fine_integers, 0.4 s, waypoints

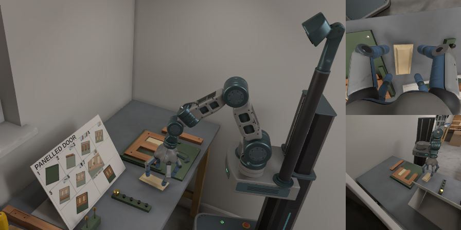R 477 156 866, 16 6 -99, 92 35 17, 99, tips 0 -59 157, 59 0 158, 0 59 157, -59 0 157. Base. Camera 418 1279 1850, 3 -86 -51, -99 -9 10
47734,15574,86610,17311,24955,2130,9900,0,-5886,15704,5918,0,15763,0,5913,15729,-5909,0,15735,0,0,0

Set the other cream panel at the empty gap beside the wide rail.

48617,15883,82226,17931,25817,-14,9988,0,-5890,15699,5954,0,15764,0,5925,15730,-5934,0,15736,-4,0,2
